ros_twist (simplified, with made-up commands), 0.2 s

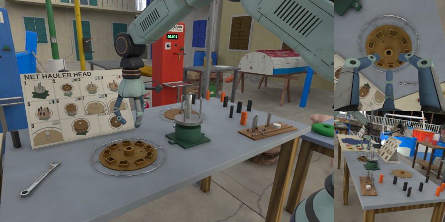R 571 90 137, -1 -1 -100, -26 97 0, 48, tips 0 -33 147, 28 16 146, -28 16 146. Base. Camera -1 500 403, 67 -67 -31, -70 -71 2

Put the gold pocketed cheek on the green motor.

twist: {linear: {x: 0.048, y: 0.036, z: -0.182}, angular: {x: 0.00, y: 0.00, z: 0.11}}
gripper: {position: 0.049}
thumb: {thumb_x: 0.000, thumb_y: 0.000, thumb_z: 0.000}
index: {index_x: 0.000, index_y: 0.000, index_z: 0.000}
middle: {middle_x: 0.000, middle_y: 0.000, middle_z: 0.000}
cmd_vel: {linear: {x: 0.000, y: 0.000}, angular: {z: 0.00}}
